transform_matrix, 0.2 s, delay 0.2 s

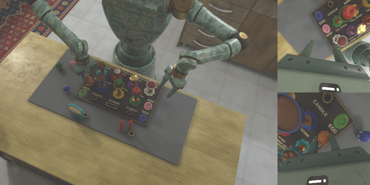R 492 -85 50, 13 23 -96, 86 -51 0, 34. L 448 316 165, 21 -20 -96, -71 -71 -1, 62. Base. Camera 1069 330 1096, -50 -12 -86, -37 92 9
right matrix: 0.489 0.862 0.134 0.492 0.830 -0.507 0.233 -0.085 0.269 -0.003 -0.963 0.050; gripper: 0.034
left matrix: 0.674 -0.709 0.209 0.448 -0.680 -0.705 -0.202 0.316 0.291 -0.006 -0.957 0.165; gripper: 0.062
base: 0.000 0.000 0.000

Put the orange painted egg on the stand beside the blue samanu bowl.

right matrix: 0.489 0.862 0.133 0.491 0.830 -0.507 0.233 -0.086 0.268 -0.004 -0.963 0.050; gripper: 0.044
left matrix: 0.674 -0.709 0.208 0.448 -0.680 -0.705 -0.202 0.316 0.290 -0.005 -0.957 0.164; gripper: 0.053
